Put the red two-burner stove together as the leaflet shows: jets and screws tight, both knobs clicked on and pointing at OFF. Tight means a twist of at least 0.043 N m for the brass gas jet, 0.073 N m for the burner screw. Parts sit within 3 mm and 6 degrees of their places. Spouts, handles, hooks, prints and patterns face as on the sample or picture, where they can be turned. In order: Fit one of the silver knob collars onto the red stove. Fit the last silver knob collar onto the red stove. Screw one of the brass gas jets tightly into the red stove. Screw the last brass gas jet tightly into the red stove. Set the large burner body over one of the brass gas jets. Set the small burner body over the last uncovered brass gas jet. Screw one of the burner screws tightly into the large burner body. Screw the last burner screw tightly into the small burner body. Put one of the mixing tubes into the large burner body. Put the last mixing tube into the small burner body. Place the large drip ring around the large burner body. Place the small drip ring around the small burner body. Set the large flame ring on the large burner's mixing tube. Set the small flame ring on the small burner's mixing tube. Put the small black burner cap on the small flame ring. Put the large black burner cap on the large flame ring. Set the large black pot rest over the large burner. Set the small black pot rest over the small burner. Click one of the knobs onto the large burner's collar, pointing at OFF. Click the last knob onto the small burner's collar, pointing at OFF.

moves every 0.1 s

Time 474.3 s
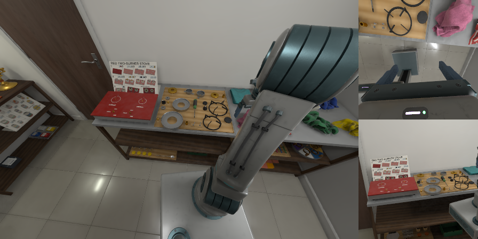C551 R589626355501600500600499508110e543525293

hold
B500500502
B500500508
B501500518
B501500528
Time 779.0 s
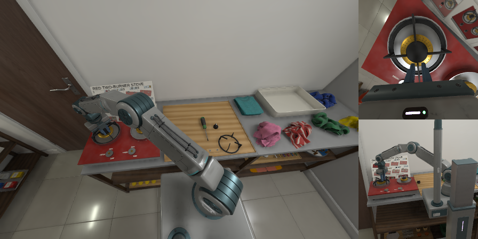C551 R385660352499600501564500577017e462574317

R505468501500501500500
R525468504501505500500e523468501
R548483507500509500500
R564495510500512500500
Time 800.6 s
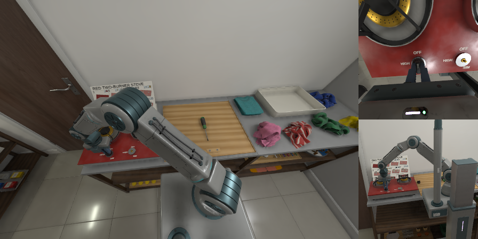C551 R393667323500600500599500511011e463559303

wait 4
R500501500
R500503500
R500506500
R500509500
R500511500
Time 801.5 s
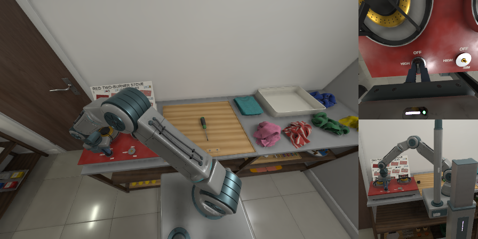C551 R392668323499600500599500511011e463560303

R500513500
hold
R500514500
hold
hold
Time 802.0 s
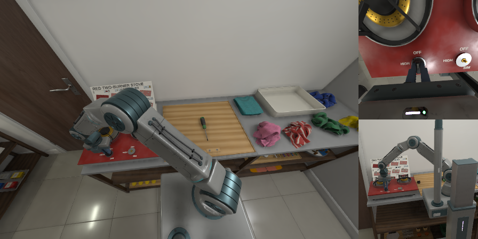C551 R392668323500600500599500510011e462560303

R500511501
R500508500
R500506500
R500503500
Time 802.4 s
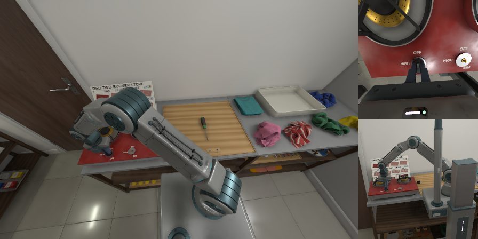C551 R393668323500600500599500510011e463559303

hold
hold
R500500500
R500498500
R500497500
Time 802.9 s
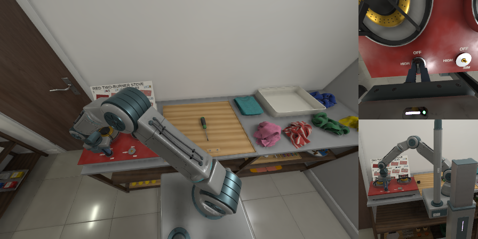C551 R393668323500600500599500510011e464559302

hold
hold
R501499500
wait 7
R501500500500500500519
hold
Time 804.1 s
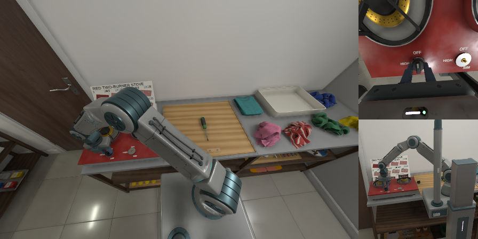C551 R393668323500600500599500510030e464559303

R500500500
hold
hold
hold
R501482501
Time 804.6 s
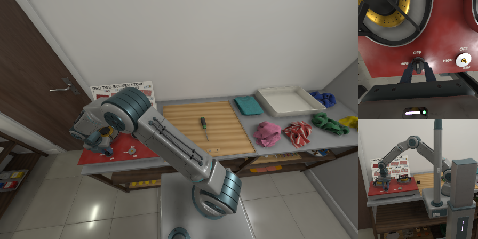C551 R393668323500600500599500511030e464559303

R503466503500498500496
R514459511500492500500
R527468519500486500500
R535480527500483500500
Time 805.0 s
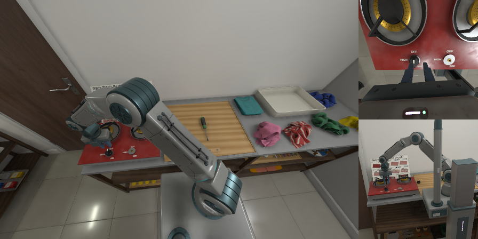C551 R398654327499600501598500521026e472551303

R538490528500481500500
R538496529500480500500
R538498529500479500500
R539499529500480499500
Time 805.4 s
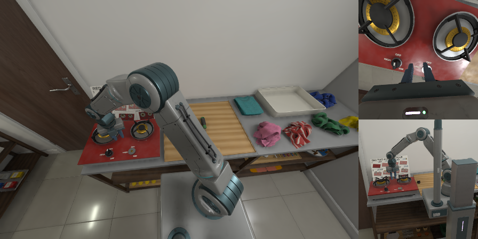C551 R414651338499600500588501547026e483545309

R539499529500480499500
R538499529500480500500
R538499529500480500500
R538499529500480500500
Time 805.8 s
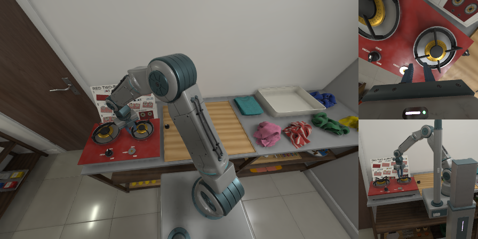C551 R428651349500600500574500567026e494543314

R538498529500480500500
R538498529500479500500
R538499529500479500500
R538499529500480500500
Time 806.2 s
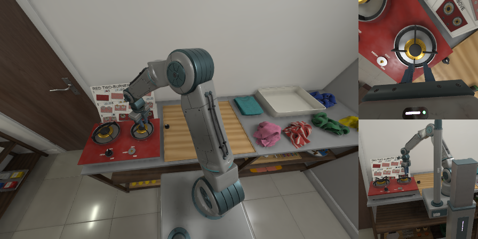C551 R445650362499600500548500588026e504541319

R539499529500480500500
R538502529500480500500
R538507529500480500500
R536517528501481500500
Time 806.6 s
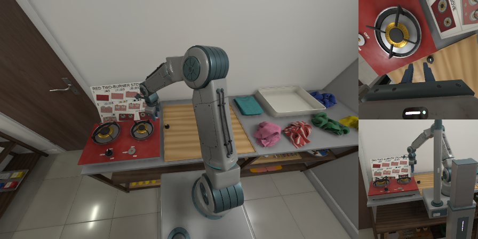C551 R461651374499600500522501598026e514542324

R535527526501482500500
R528538521500485499500
R519544515500490500500
R510543508500494500500
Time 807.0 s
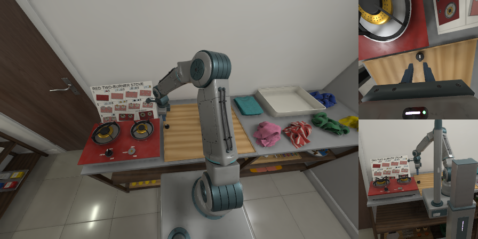C551 R473665383500600500501500600026e519550334

R505536503
R502526501
R501518501
R500512500
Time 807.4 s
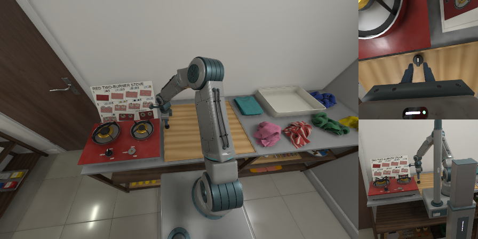C551 R474677383500600500498500600026e518556339

R500508500
R500505500
hold
hold
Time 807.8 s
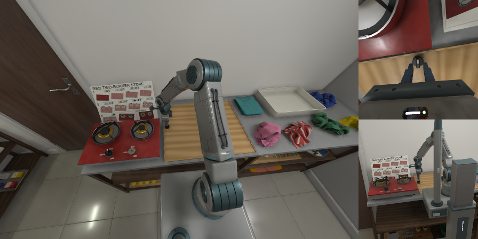C551 R474680384500600500499500600026e517557340

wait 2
R500504499500503500500
R500508499500505500500
R500511499500505500500
R500512500
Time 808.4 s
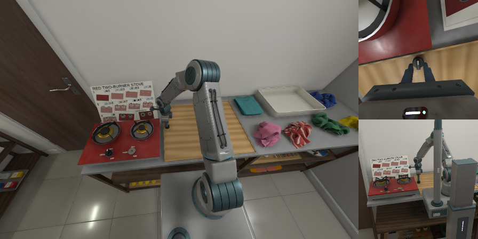C551 R474682383500600500504500600026e516558341

R501512500
R501511500e500507505
R500507500e501505504
hold
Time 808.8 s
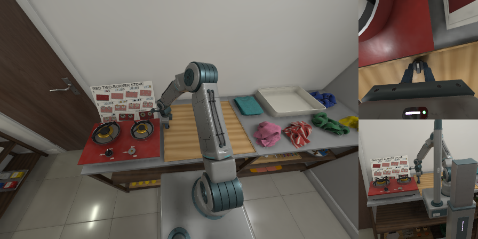C551 R474687383500600500504500600026e515561343

hold
hold
R500500500500500500474
hold
hold
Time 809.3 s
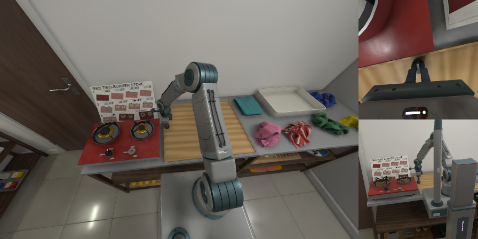C551 R474687383500600500504500600011e515561343

hold
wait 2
R500485500
R500468500
R501453500
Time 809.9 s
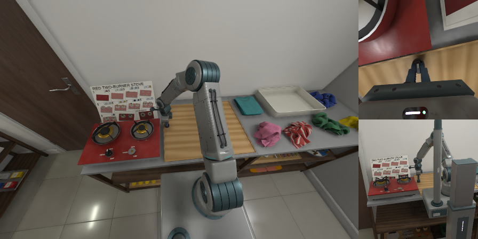C551 R474681383500600500504500600011e517557340

R499448498500501500500
R495447494500505500500
R489449486500509500500
R482458477500515500500
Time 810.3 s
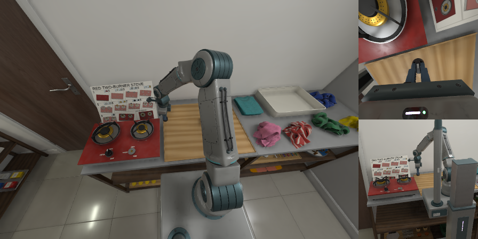C551 R472660381500600501511499599011e519546330

R475468470499520499500
R472480467499524499500
R471487466499525500500
R472491465500524500500
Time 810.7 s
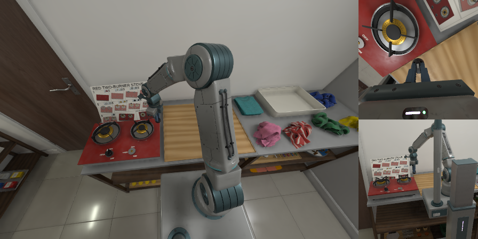C551 R461650368500600500541500591011e513539319

R472492466500524500500
R471493465500524500500
R471492466500525500500
R472492465499525500500
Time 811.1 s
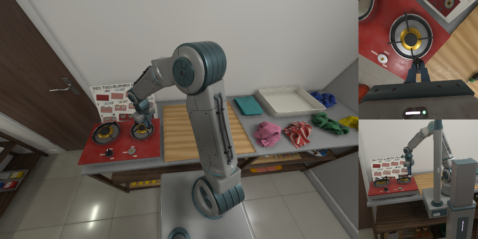C551 R451647356500600500566499575011e506535311

R472492466499524500500
R472493466500524500500
R471494466500524500500
R471498465500525500500
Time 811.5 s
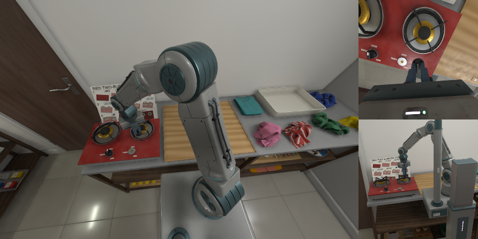C551 R439644342500600500588500548011e500534303

R472505466500524500500
R476519470500521500500
R480530476500517500500
R488535486499511500500
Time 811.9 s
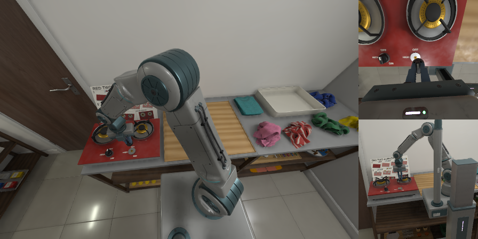C551 R427650328501600500599499515011e491537300

R494532493500506501500
R499524498500502501500
R500516499
R500511500
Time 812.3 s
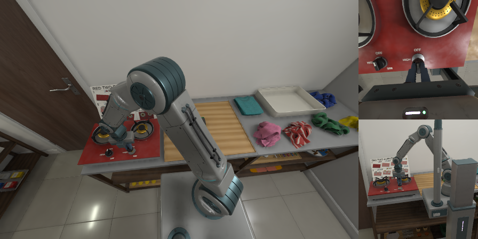C551 R426661326500600500599500510011e485541303

R500509500
R500505500
hold
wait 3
R500501501
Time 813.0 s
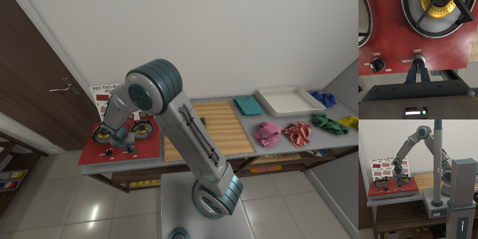C551 R426663326500600500599500510011e484542303

R501503501500501500500
R501505501
R500505500
R500505500
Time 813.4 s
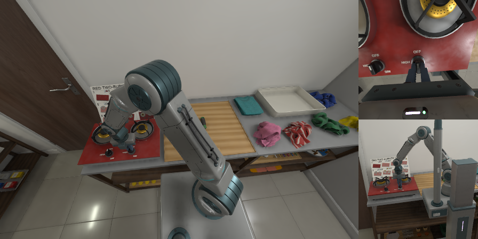C551 R426665326500600500600500510011e483543304

R500505500
R501506500
R500506500
R500505500
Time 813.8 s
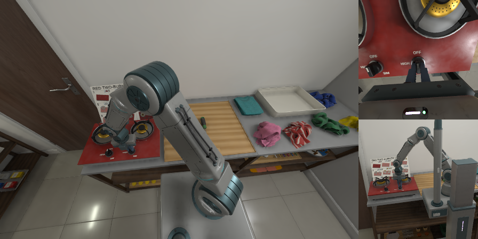C551 R426667326500600500600500510011e482544305

R500500500
hold
hold
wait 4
R500502500
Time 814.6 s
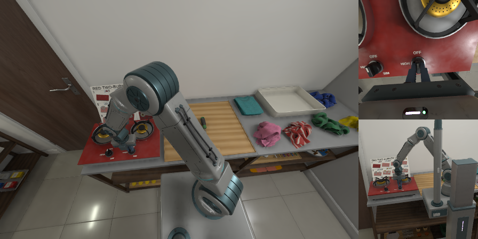C551 R426667326500600500600500510011e482544304

R500505500
R500507500
R500509500
R500511500
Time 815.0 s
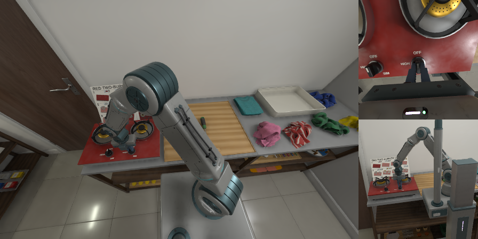C551 R425668326500600500600500510011e481544305

hold
R500511501
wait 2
R500509501
R500506501
R500504501
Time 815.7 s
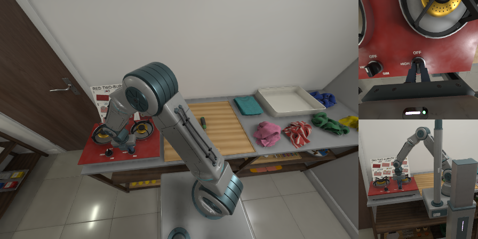C551 R425668326500600501600500510011e481544305

R500502501
R500501501
hold
hold
R500500501
R500499501
R500498501
hold
hold
R500500500500500500500
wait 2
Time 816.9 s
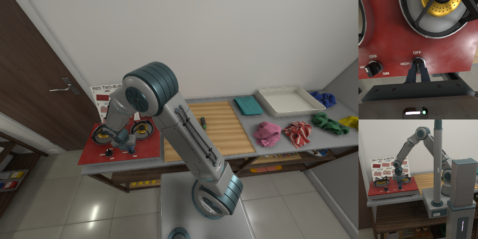C551 R426668326500600501600500510011e481544304

hold
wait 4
R500500500500500500519
hold
hold
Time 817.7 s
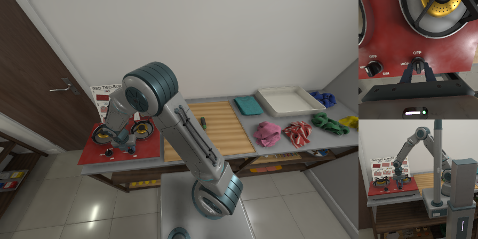C551 R426668326500600501600500510030e481544304

hold
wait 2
R500484500499500500500
R501467499499500500530
R501454495
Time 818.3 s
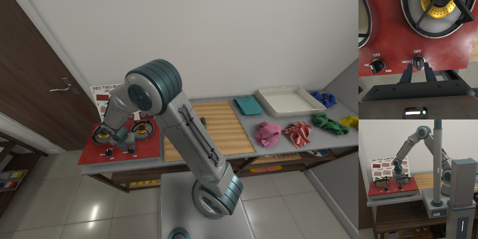C551 R426661326500600500600500510045e485541302

R502451490
R501452486
R502456483
R502463483
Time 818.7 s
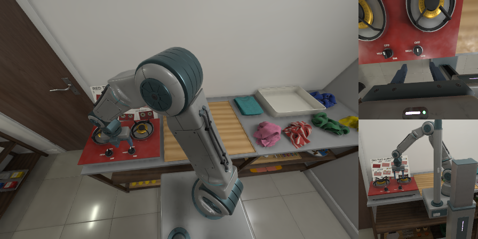C551 R426642321499600500600501510060e494533294

R502471487
R501480491
R501487494
R500493497
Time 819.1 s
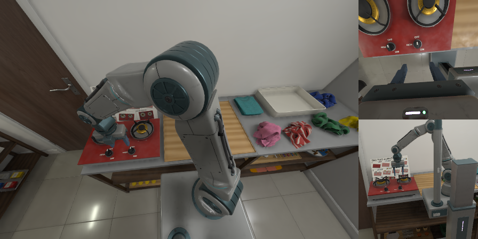C551 R427633316500600500600500510060e498530290

hold
hold
hold
hold
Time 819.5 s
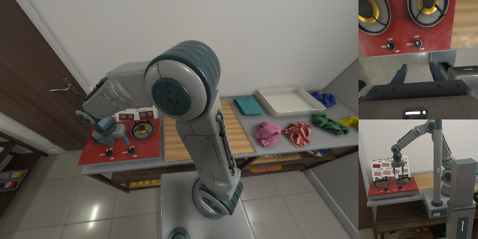C551 R427632316500600500600500510060e499530289

hold
hold
hold
hold
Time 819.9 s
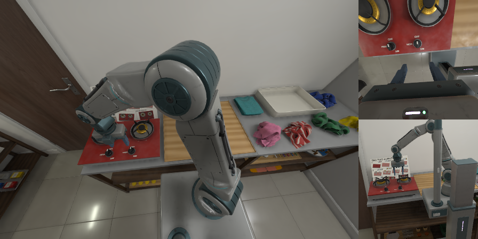C551 R427632316500600500600500510060e499530290

done
